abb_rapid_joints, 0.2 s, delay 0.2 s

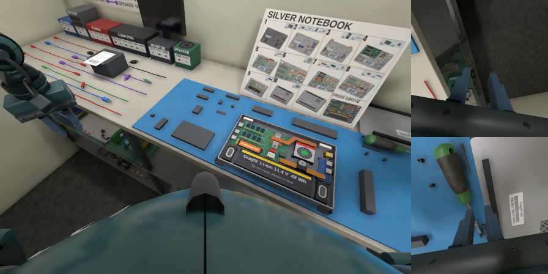R joints 83 80 -84 68 -90 90 -74, 405 -614 72, -2 1 -100, 88 -48 -2, 18. L joints 105 75 -104 110 -86 89 -111, 404 366 100, 0 -1 -100, -57 82 0, 30. Torso joints 368. Base. Head 0 52. Camera 105 0 440, 62 0 -78, 0 -100 0
T_ROB_R: MoveAbsJ [82.8,80.5,-83.6,68.0,-90.4,90.2,-74.1], vmax, fine, tool0;
T_ROB_R: g_MoveTo 18.0;
T_ROB_L: MoveAbsJ [104.6,74.8,-104.1,110.2,-85.9,88.7,-110.7], vmax, fine, tool0;
T_ROB_L: g_MoveTo 29.8;
Set_torso [368.1];
Set_base [0.0,0.0,0.0];
Set_head [-0.1,51.5];

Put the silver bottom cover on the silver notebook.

T_ROB_R: MoveAbsJ [80.2,75.4,-83.5,51.8,-90.4,87.3,-85.4], vmax, fine, tool0;
